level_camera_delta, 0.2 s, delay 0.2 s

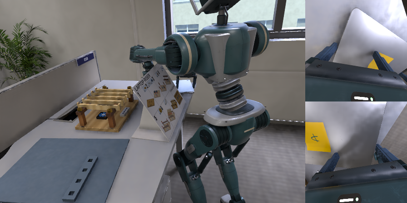R 181 581 1424, -14 99 -5, 96 15 22, 110. L -42 574 1477, 13 99 4, 96 -13 23, 110. Base. Camera 605, -4 43 90, 100 9 0

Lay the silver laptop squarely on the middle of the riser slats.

R488424500501498504500 L519422500500499494499
